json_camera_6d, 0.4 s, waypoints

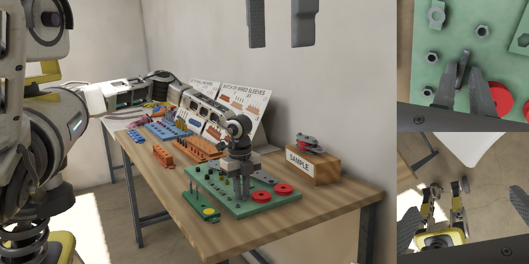R 88 -108 347, 9 96 27, 18 25 -95, 110. L 130 185 913, 9 96 27, 91 -19 36, 16. Base. Camera 1308, -9 -96 -27
{"right": {"position": [0.088, -0.108, 0.347], "rotation": [0.980, -0.132, 0.151, 0.180, 0.253, -0.950], "gripper": 0.110}, "left": {"position": [0.130, 0.185, 0.913], "rotation": [-0.399, -0.217, 0.891, 0.913, -0.186, 0.363], "gripper": 0.016}, "base": [0.000, 0.000, 0.000]}

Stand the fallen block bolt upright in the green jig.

{"right": {"position": [0.087, -0.108, 0.346], "rotation": [0.980, -0.132, 0.151, 0.180, 0.253, -0.950], "gripper": 0.110}, "left": {"position": [0.127, 0.168, 0.908], "rotation": [-0.361, 0.005, 0.932, 0.916, -0.184, 0.356], "gripper": 0.024}, "base": [0.000, 0.000, 0.000]}
